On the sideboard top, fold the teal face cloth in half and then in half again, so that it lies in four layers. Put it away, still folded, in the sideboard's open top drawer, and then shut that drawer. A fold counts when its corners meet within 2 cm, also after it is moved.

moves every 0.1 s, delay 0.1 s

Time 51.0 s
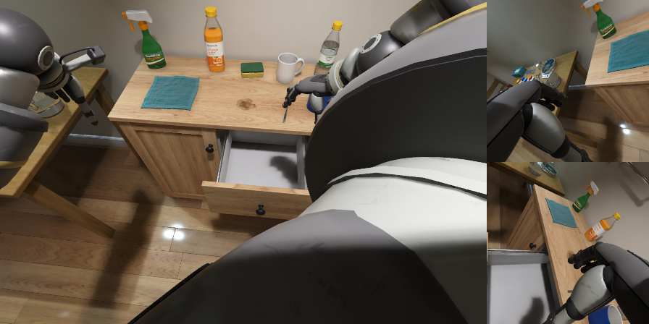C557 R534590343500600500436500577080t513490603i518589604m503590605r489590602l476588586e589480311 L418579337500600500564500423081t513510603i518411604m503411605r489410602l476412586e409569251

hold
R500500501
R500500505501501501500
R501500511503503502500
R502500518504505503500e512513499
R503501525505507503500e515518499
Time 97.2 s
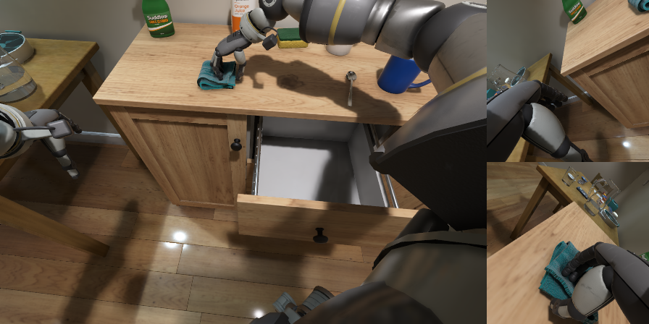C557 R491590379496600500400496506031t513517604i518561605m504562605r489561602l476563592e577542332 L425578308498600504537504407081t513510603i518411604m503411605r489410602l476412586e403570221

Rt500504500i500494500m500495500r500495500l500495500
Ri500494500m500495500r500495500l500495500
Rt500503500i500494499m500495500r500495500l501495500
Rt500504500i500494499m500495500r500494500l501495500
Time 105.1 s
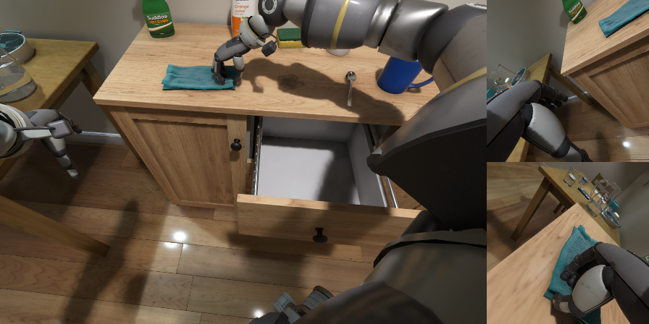C557 R491591375496600500400496506019t513523604i518553605m503555605r489551602l477555592e579543331 L425578309498600504537504407081t513510603i518411604m503411605r489410602l476412586e403570221

Rt500504500i500494500m500496500r500494500l500495500
Rt500504500i500494499m500496500r500494500l500495500
Rt500504500i500494499m500496500r500494500l500495500
Rt500504500i500494500m500496500r500494499l500495500
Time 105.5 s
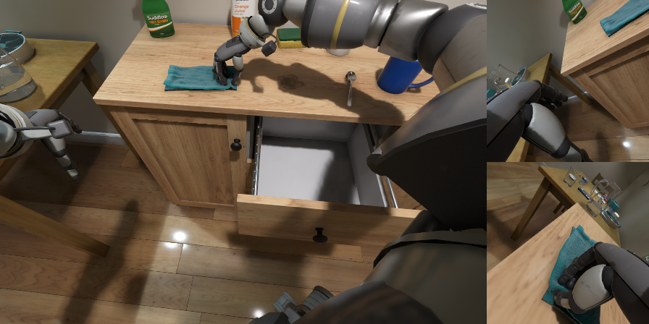C557 R490591375496600500400496506008t513527604i518547605m504550605r489544603l477549592e579543332 L425578309498600504537504407081t513510603i518411604m503411605r489410602l476412586e403570221

Rt500505500m500495500l500494500
Rt500505500i500494499m500495500l500494500
Rt500506500i500494498m500495500
Rt500507499m500495500
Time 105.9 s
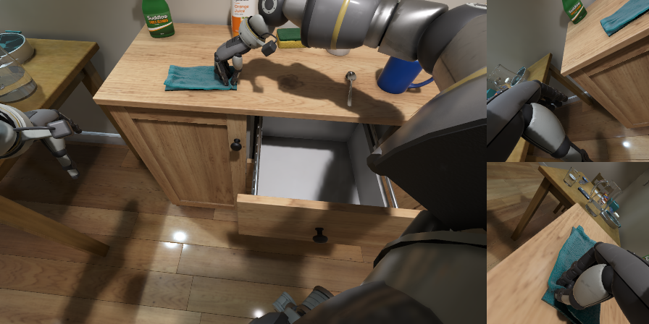C557 R490591375496600500400496506002t513529605i518543606m503545605r489539602l476542592e579543332 L425578309498600504537504407081t513510603i518411604m503411605r489410602l476412586e403570221

Rt500503499m500494500
Rt500505498i499498499m500496499
Rt500511497i499495498m500498498
Rt501518495i499492497m500497497
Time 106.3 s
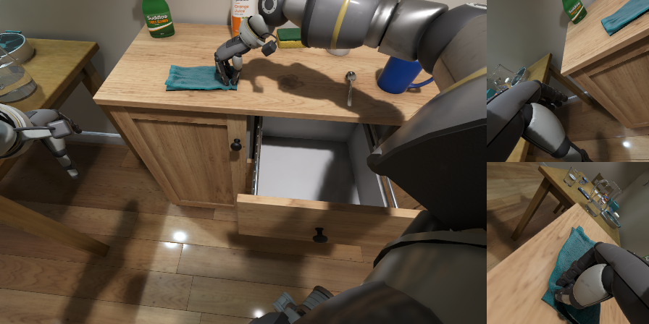C557 R490591375496600500400496506001t512529605i518543606m503542606r489539602l476540592e579543332 L425578309498600504537504407081t513510603i518411604m503411605r489410602l476412586e403570221

Rt502521493i499490496
R500499500
R500495500i498489496m501495498
R500491500
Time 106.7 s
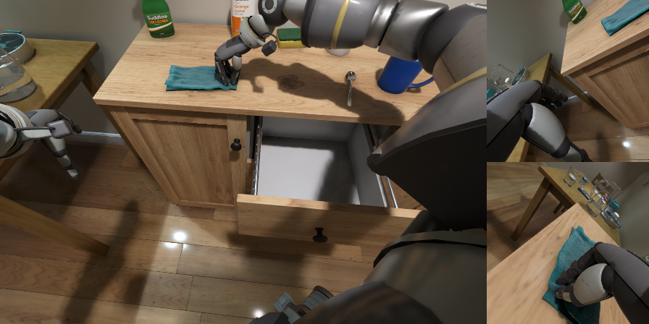C557 R491591375496600500400496506000t513532605i519543606m503543606r489539602l477540592e579542331 L425578309498600504537504407081t513510603i518411604m503411605r489410602l476412586e403570221

R501489500
R501489500
R500493500
hold
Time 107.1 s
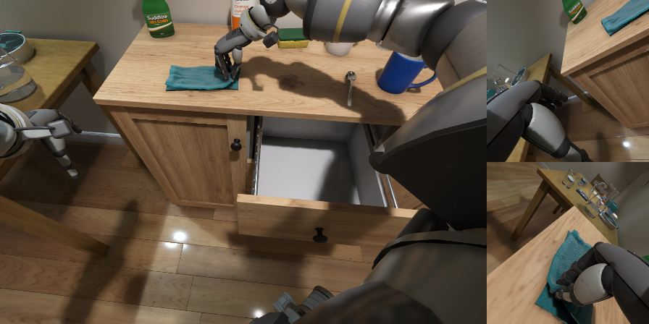C557 R491586375496600500400496506000t512531605i518543606m503542606r489539602l477540592e580541332 L425578309498600504537504407081t513510603i518411604m503411605r489410602l476412586e403570221

R500500500
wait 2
R503498501
R506497502
R508496502e505494499
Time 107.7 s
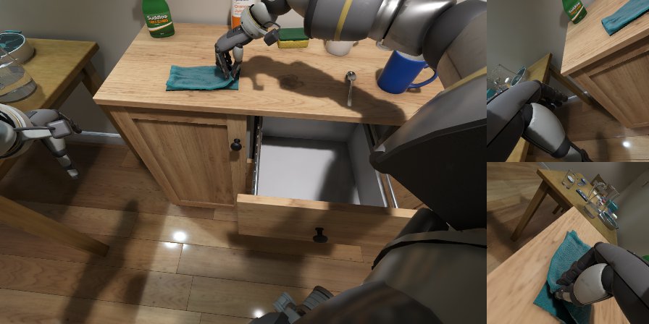C557 R492586376496600500400496506000t512531605i518543606m503542606r489539602l477540592e580541331 L425578309498600504537504407081t513510603i518411604m503411605r489410602l476412586e403570221

R509496502
R509496502
R507497502
R504498501
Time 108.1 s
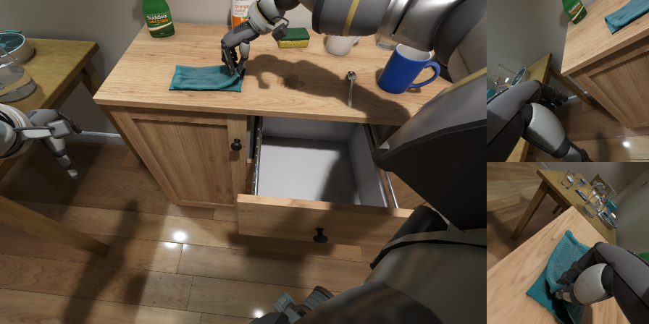C557 R495584376496600500400496506000t512531605i518543606m503542606r489539602l477540592e582539331 L425578308498600504537504407081t513510603i518411604m503411605r489410602l476412586e403570221

hold
hold
hold
R501503499
R502506497
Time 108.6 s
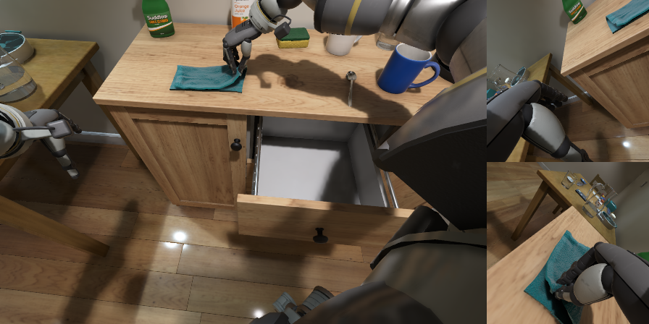C557 R496583377496600500400496506000t512531605i518543606m503542606r489539602l477540592e583538330 L425578308498600504537504407081t513510603i518411604m503411605r489410602l476412586e403570221

R503510495
R504512494
R503511494
R502508495
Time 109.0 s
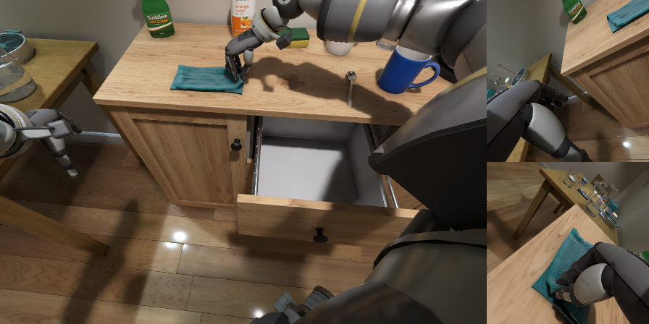C557 R498588374496600500400496506000t512531605i518543606m503542606r489539602l477540592e585539329 L425578308498600504537504407081t513510603i518411604m503411605r489410602l476412586e403570221

R502504498t501511496i499496498m500501499r499505501l499505501
R504501499t500496499i500511501m500512500r499515502l498516501
R504498500t500486499i500518500m500517500r499519501l500522500
R504498500t501483499i500518500m500514499r500518500l501517499
